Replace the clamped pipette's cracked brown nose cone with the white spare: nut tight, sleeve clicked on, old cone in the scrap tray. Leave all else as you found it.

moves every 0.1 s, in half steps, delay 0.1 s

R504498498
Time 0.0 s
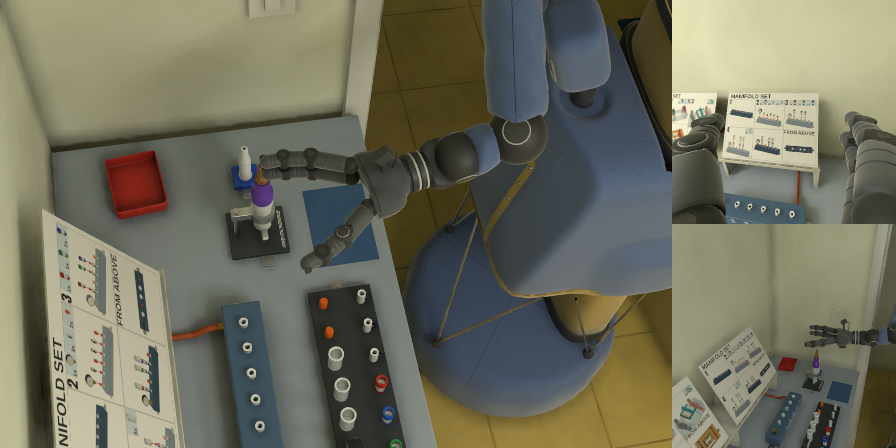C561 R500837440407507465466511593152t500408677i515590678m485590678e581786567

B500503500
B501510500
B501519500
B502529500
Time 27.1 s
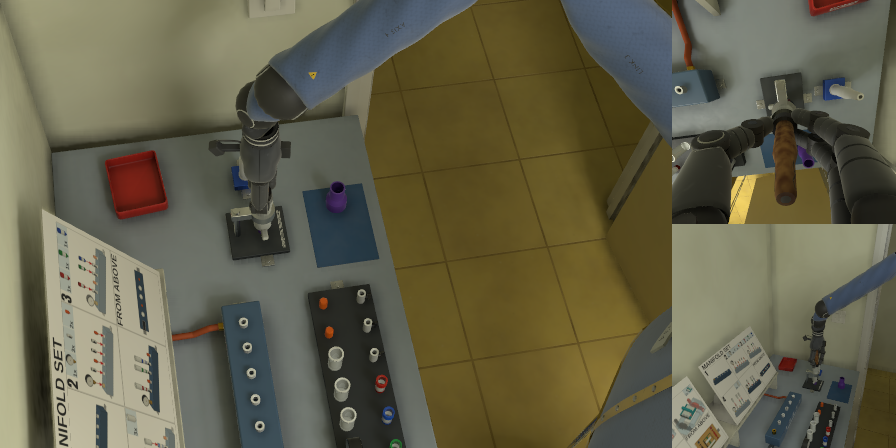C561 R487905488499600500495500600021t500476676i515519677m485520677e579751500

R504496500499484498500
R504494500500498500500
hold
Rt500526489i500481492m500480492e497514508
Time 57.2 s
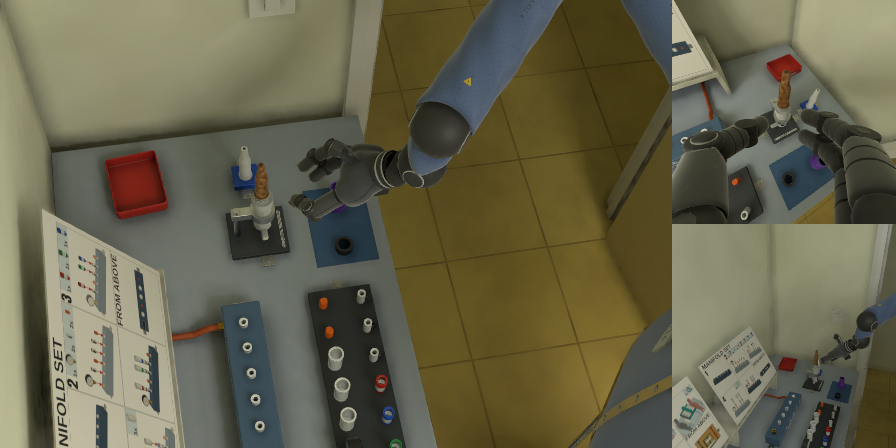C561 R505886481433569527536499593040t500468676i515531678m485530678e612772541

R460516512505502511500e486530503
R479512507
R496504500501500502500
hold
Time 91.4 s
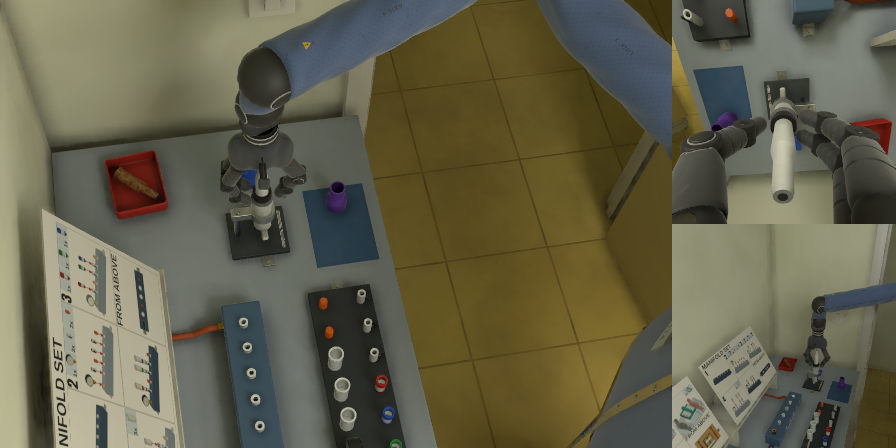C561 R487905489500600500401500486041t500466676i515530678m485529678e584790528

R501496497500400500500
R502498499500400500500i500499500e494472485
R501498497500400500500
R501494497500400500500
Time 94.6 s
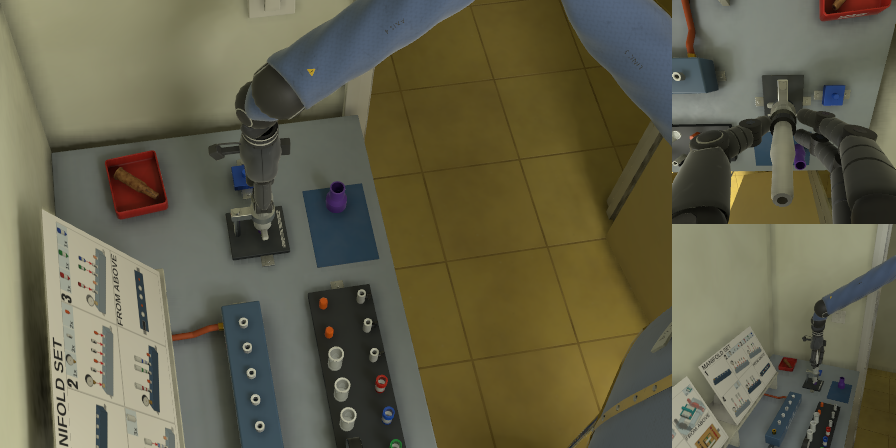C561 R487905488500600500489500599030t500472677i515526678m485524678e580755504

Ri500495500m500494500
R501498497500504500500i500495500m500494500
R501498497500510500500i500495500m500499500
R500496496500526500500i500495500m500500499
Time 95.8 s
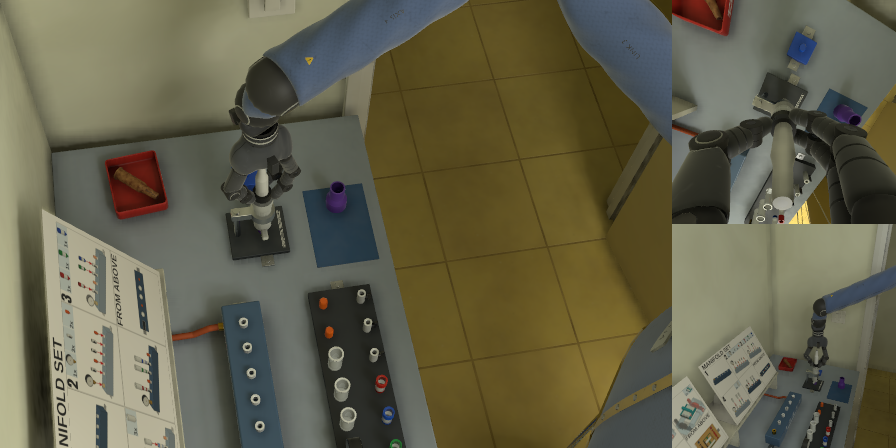C561 R487905489500600500589500545021t500475676i515516677m485520678e582767516

R500496494501604502500
R500496494501604502500e499540520
R497496493500602500500
R497496493500602500500
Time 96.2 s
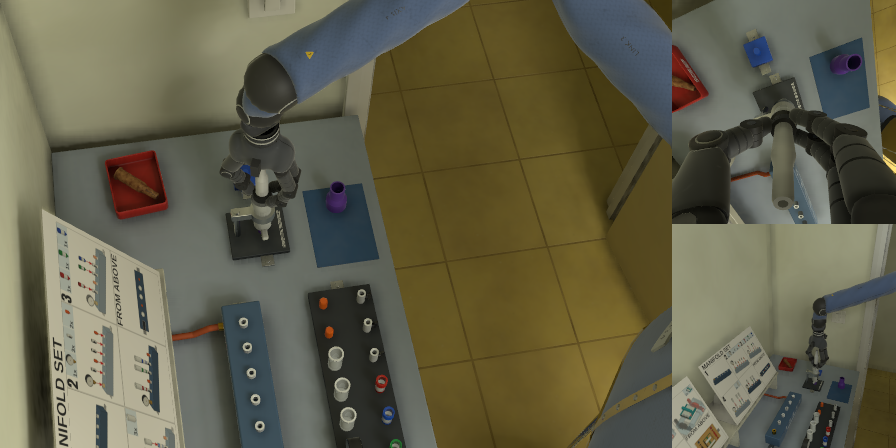C561 R488905489500600500595500470021t500475675i515516677m485520678e583775521

R497496493501602502500
R496496495501600502500e498534512
R496496495501600502500
R493496494500600500500
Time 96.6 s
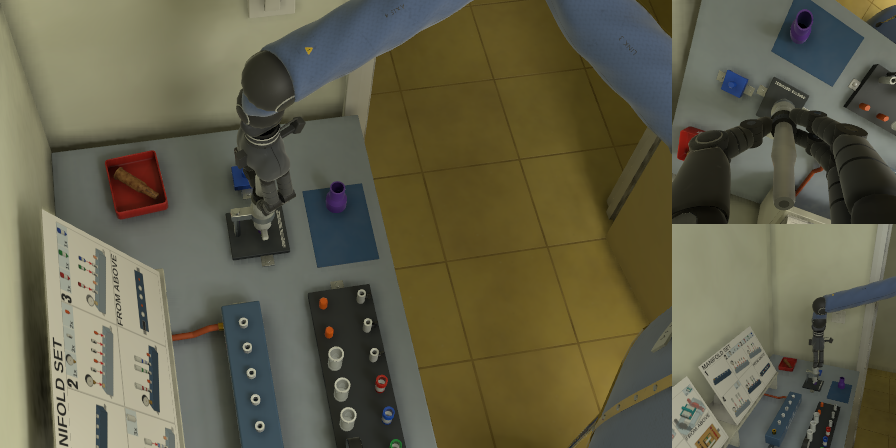C561 R488905489500600500550500413021t500475675i515516677m485520678e584782525

R494496496500600500500e498534510
R494496496503602501500
R495496498503602501500
R495496498501600502500e496532506
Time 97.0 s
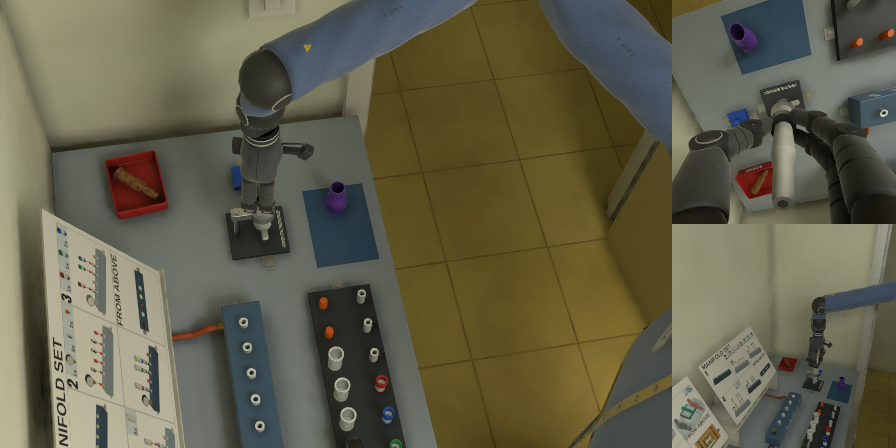C561 R488906488500600500477500403021t500474676i515516677m485519678e584789527

R495496498501600502500
R496496500500602500500
R496496500500602500500e494528502
R496496502502600499500
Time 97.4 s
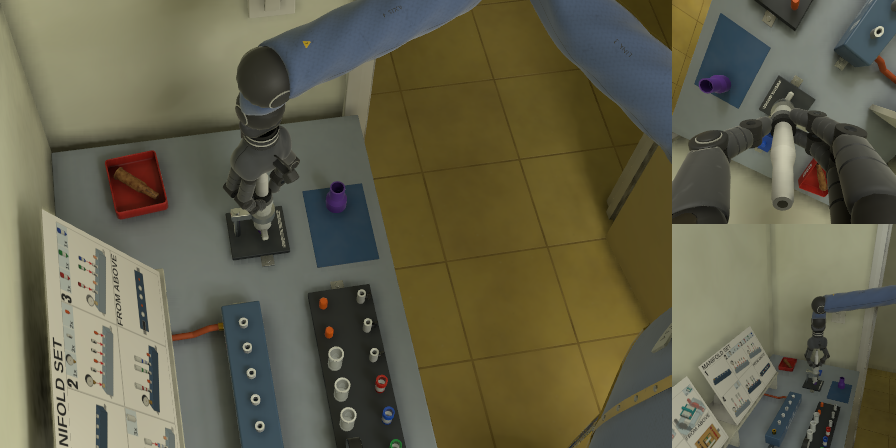C561 R488906488500600499417500444021t500474676i515516677m485519678e584796529

R498496501503600501500
R498496501500600500500e500526504
R498496501500594500500e498514501
R500496500502578499500e495488493
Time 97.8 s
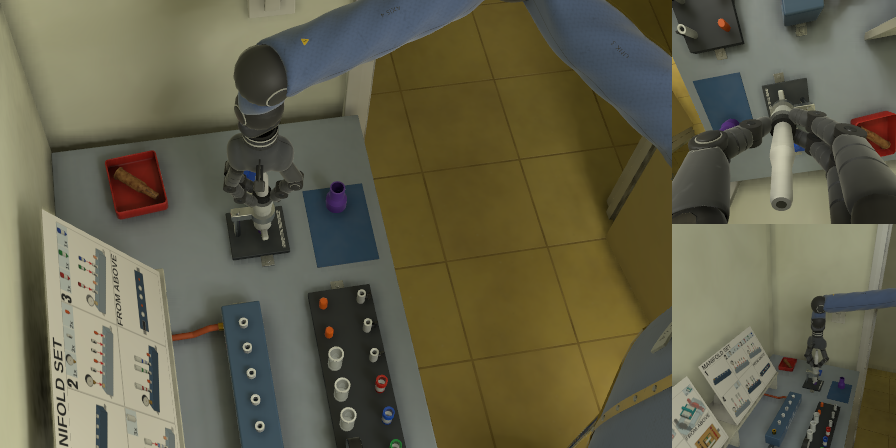C561 R487906488500600499401500514021t500474676i515515677m485519678e584800530

R500496500502556499500e496472491
R502496499500528500500
R503496501500508500500
hold
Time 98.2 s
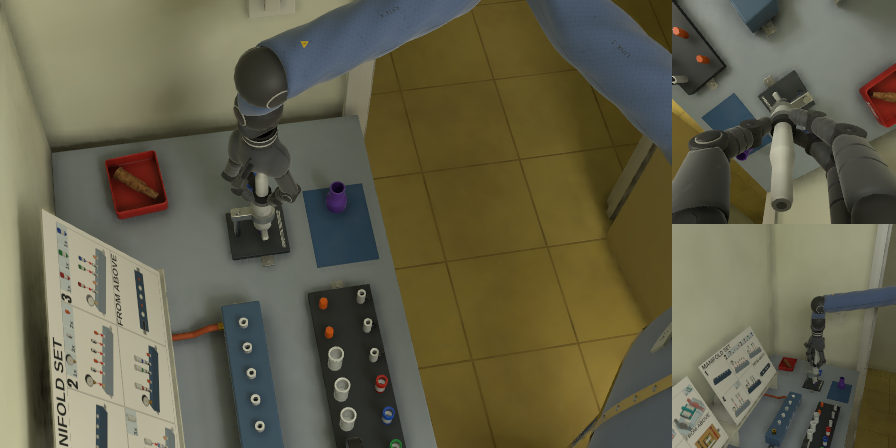C561 R487906488500600500411500546021t500474676i515515677m485519678e584797529

hold
Rt500519494i500487495m500482494e495490493
Rt500504499i500497499m500496499
Rt500499500i500501500m500501500e495490493
R502496499500494500500t500498500i500502500m500502500
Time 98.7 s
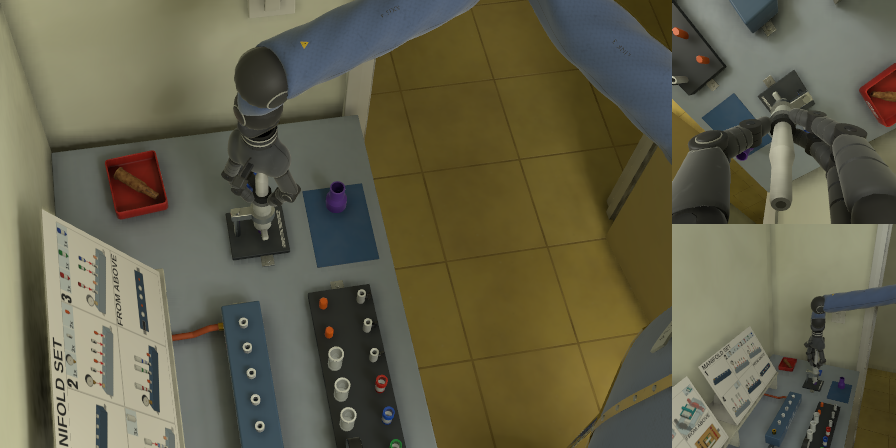C561 R487906488500600500411500546022t500473676i515516677m485520678e584795529

R502496499500474500500t500497500i500503500m500503500
R502498499500450500500t500496500i500506500m500507500
R501498497500424500500t500494500i500512500m500508500e494482490
R500498496500408500500t500497500i500512500
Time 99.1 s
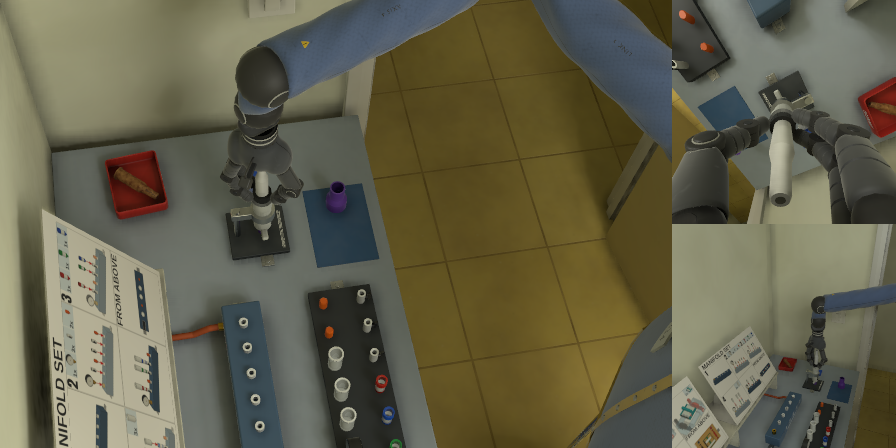C561 R487905489500600500404500529030t500469676i515520678m485524679e584793529

R501494497500400500500t500501500i500506500
R503496497500400500500t500503500e495474487
R502496499500400500500
R501496497500400500500
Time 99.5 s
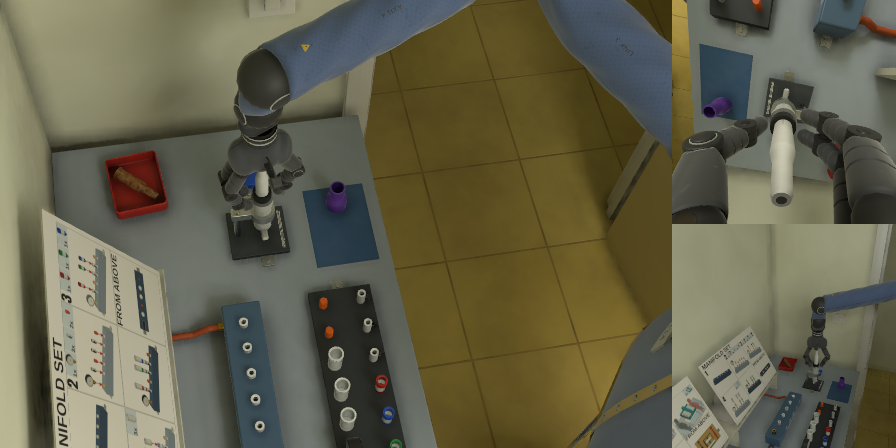C561 R487906488500600500409500459040t500468676i515530678m485530679e584787526

R501498497500400500500e494474485
R501496497501400502500
R501496497500400500500e494468481
R501496497500400500500
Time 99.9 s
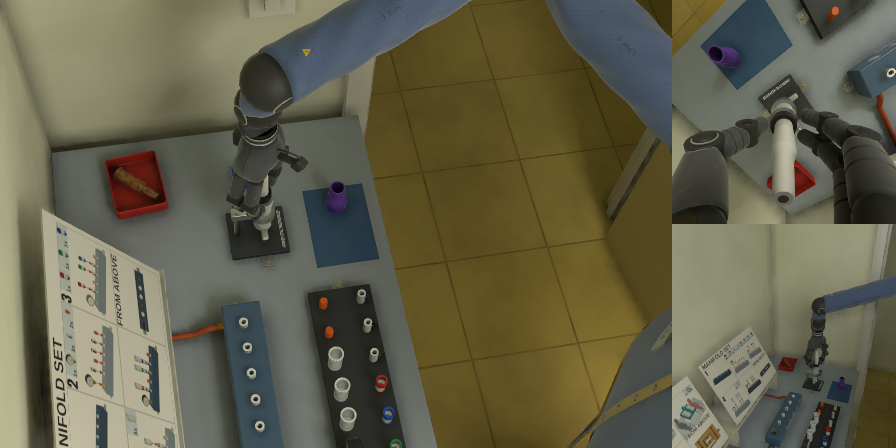C561 R487905488500600500460500408039t500469676i515530678m485530679e583780524

R501496497500400500500
R502496499500398500500e493470479
R501498497500396500500
R500496496500394500500
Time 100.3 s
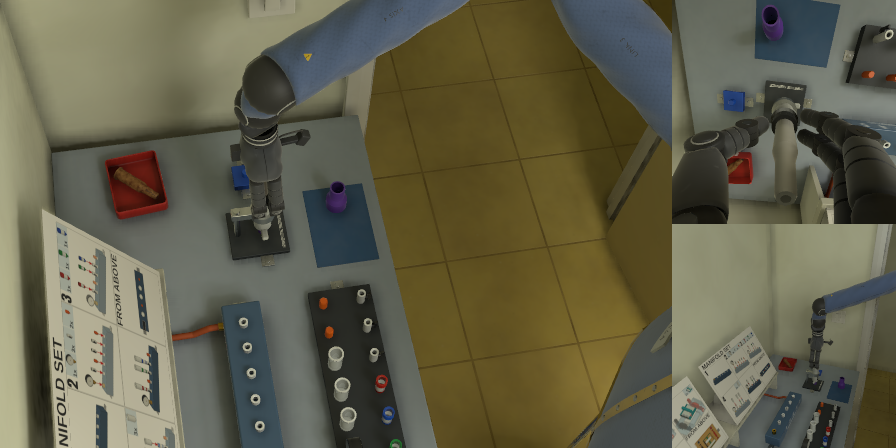C561 R487906489500600500534500406039t500469676i515530678m485530679e582773519

R501498497500394500500e490468472
R499496498500394500500
R501496497500396500500
R501496497501396502500e491468469
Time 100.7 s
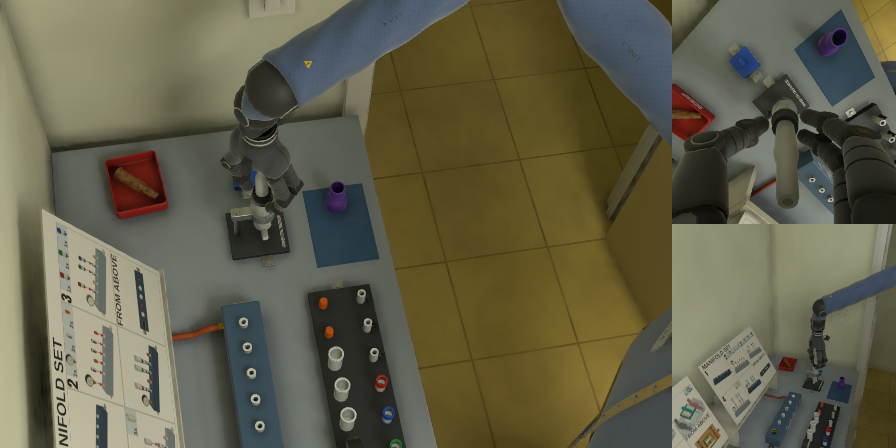C561 R487906488501600500590499457039t500469676i515530678m485530679e581765513

R501496497500396500500
R501494497500394500500
R501498497500392500500e488470462
R502496499500394500500
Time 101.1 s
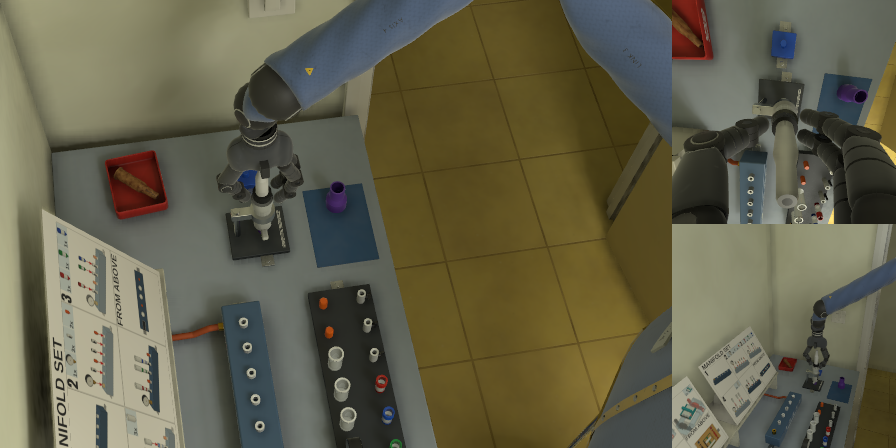C561 R487905488500600500594500533039t500469676i515530678m485530679e580757506

R501496497500400500500e489484472
R501496497500402500500e494498492
R502498499500404500500e496508502
R502498499500410500500e497512508
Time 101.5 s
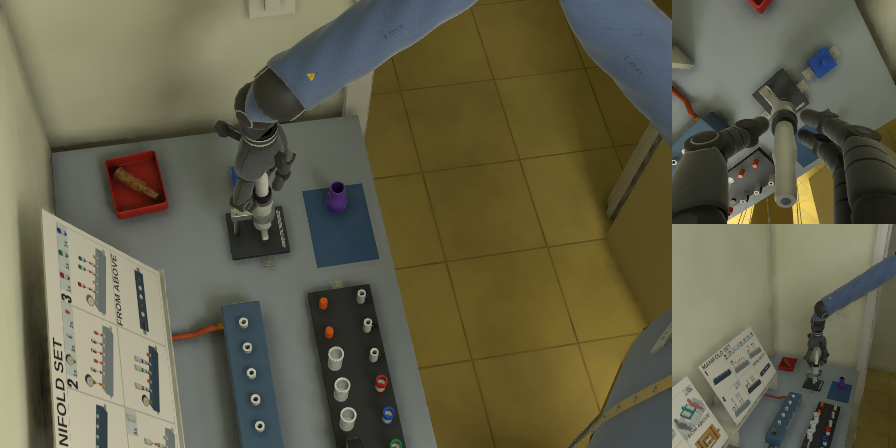C561 R487905488500600500545500589039t500469676i515530678m485530679e578751500

R501498497499426498500e498520516
R501498497499448498500e499524520
R500498496500474500500
hold
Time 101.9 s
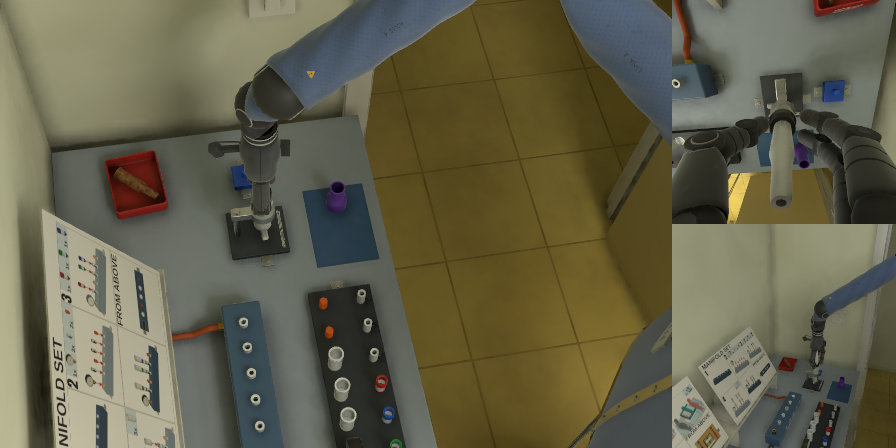C561 R487906489500600500492500600039t500469676i515530678m485530679e579753502

hold
R501496497500500500500
hold
hold
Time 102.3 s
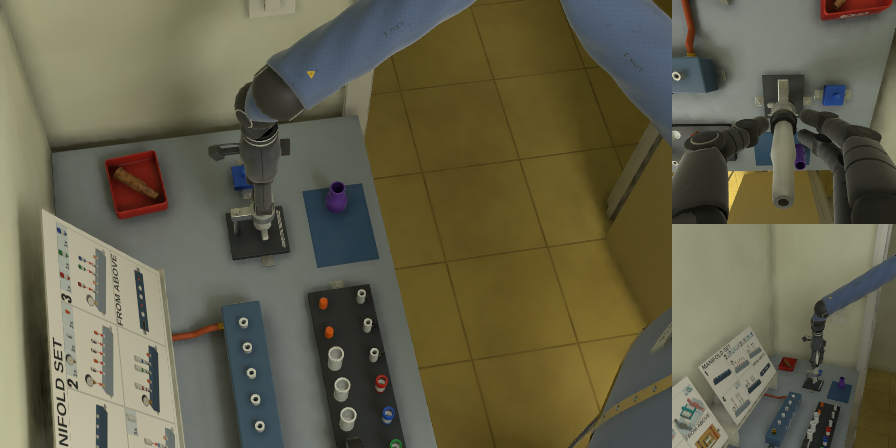C561 R487905488500600500488500599039t500469676i515530678m485530679e579753502

Rt500504500i500496500m500494499e498516510
Re499522518
R501498497t500504500i500496500m500494499
Rt500499500i500496500m500495500e498522516
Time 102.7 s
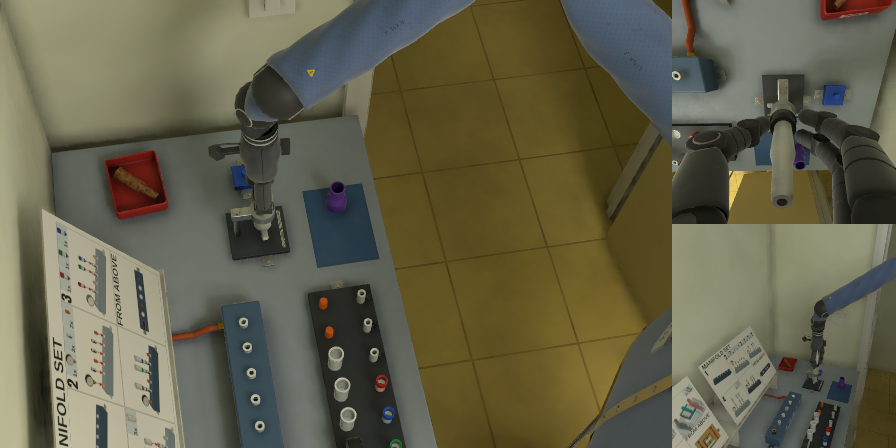C561 R487905488500600500488500599033t500471676i515527678m485526678e580755504

R501498497500502500500i500496500m500496500e499526518
R501498497i500496500m500496500e499526518
R501498497500504500500i500496500m500496500e498524516
R500496496500508500500i500496500m500501500e499526518
